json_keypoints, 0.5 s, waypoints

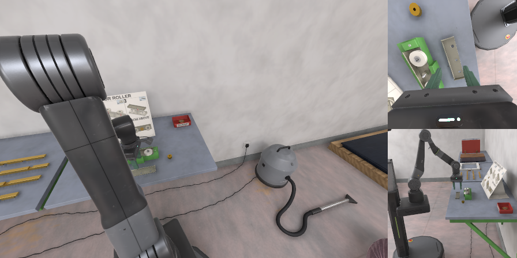R 454 -69 942, 4 -2 -100, -88 48 -4, 53. Base. Camera -96 -47 1503, 67 -43 -60, -54 -84 0
{"arm": {"points": [448.6, -67.1, 1061.6, 485.4, -86.5, 943.3, 421.7, -51.9, 940.1]}, "base": [0.0, 0.0, 0.000]}

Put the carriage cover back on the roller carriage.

{"arm": {"points": [451.9, -68.0, 1038.1, 486.2, -79.2, 918.1, 417.0, -57.6, 918.2]}, "base": [0.1, 0.0, 0.000]}
